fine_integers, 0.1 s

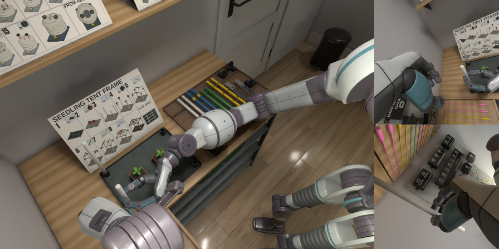R 751 64 229, 94 35 -1, -35 94 0, 9, tips 21 44 152, 33 74 154, 9 74 154. L 697 199 435, 0 0 -100, -94 34 0, 36, tips 21 -30 153, 34 -86 155, 9 -86 154. Base. Camera 532 304 1003, 4 -57 -82, -100 -6 -1
75074,6373,22937,-2796,15583,2810,927,2119,4410,15234,3326,7373,15449,869,7383,15403,69726,19906,43513,17984,-25725,48,3582,2114,-2992,15294,3368,-8594,15484,871,-8634,15394,0,0,0

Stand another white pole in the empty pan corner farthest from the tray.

75082,6327,22878,-2798,15593,2811,0,2548,7870,13663,3040,5538,14743,778,5668,14592,69728,19915,43497,17983,-25722,48,3569,2081,-3012,15304,3361,-8635,15409,869,-8655,15401,-3,16,1
